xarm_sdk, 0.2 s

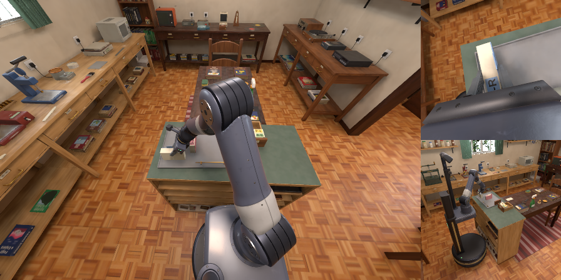R 443 370 962, -2 57 -82, 100 4 0, 33. Base. Head 1 51. Camera 17 157 1597, 62 1 -78, 2 -100 0
arm.set_servo_cartesian([442.6, 369.6, 961.7, -179.7, -34.9, 92.0])
arm.set_gripper_position(257)
base.move(0.0, 0.0, 0.0)
head.move(1.2, 51.5)

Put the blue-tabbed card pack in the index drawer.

arm.set_servo_cartesian([452.5, 352.7, 1009.0, -180.9, -34.9, 85.1])
arm.set_gripper_position(179)
base.move(-0.1, 0.1, 0.0)
head.move(1.1, 51.3)
